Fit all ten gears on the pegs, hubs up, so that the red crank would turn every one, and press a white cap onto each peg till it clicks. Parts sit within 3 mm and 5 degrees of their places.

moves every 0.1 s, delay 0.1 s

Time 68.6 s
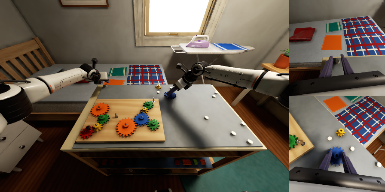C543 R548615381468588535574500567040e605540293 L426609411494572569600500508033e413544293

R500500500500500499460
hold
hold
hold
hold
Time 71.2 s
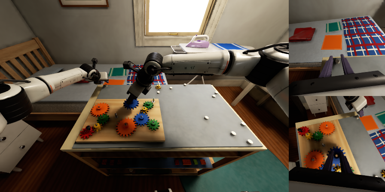C543 R481595343458588521545500589024e578526305 L426609411494572569600500508033e413544293

R464505479500494501500
R472504484500496501500
R481503488500497500500
R489501493500498500500
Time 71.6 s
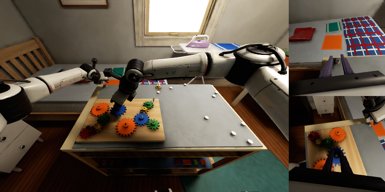C543 R463598333456588517536500593024e566527307 L426609411494572569600500508033e413543293

R495501498
hold
R500500500
hold
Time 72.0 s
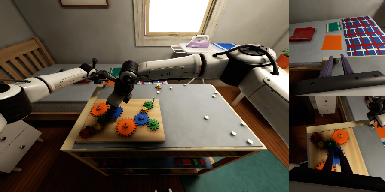C543 R460599331456588516534500594024e563527307 L426609411494572569600500508033e413543293

hold
R501503499500499500500
R501507499
R500509500500499500500
R500508500
R500508500
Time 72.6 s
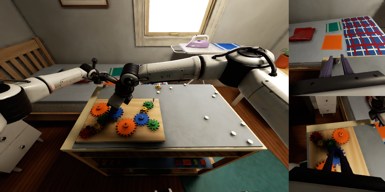C543 R460601331456588516533500594024e563529308 L426609411494572569600500508033e413543293

R500507500
R501505500
hold
hold
